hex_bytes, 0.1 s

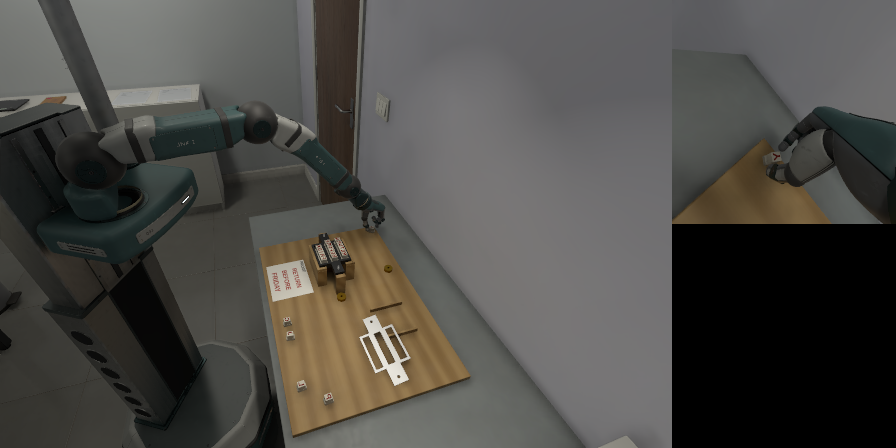R 138 729 938, 2 100 -2, 87 -1 49, 14, tips 15 26 125, 15 67 125, 6 43 74. Base. Camera 773, 0 61 79, 100 -1 0

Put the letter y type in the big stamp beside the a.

80A7FE801798695645DB0800800800800800800800800800800800800
